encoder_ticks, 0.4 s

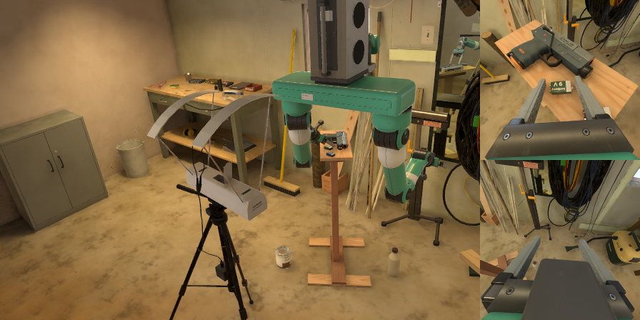R joints 0 13 99 0 -54 0, 534 -200 949, 84 0 -54, 0 -100 0, 80. L joints 32 22 91 -150 73 -37, 503 372 952, 76 -10 -64, -13 -99 0, 59. Torso joints 639. Base. Camera -1217 -710 1878, 61 66 -43, 68 -72 -13
2048,2192,3172,2048,1432,2048,80,2408,2297,3087,345,2875,1626,59,639,0,0,2048

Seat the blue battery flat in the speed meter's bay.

2048,2191,3173,2048,1432,2048,80,2401,2195,3311,327,2978,1693,65,638,0,0,2048
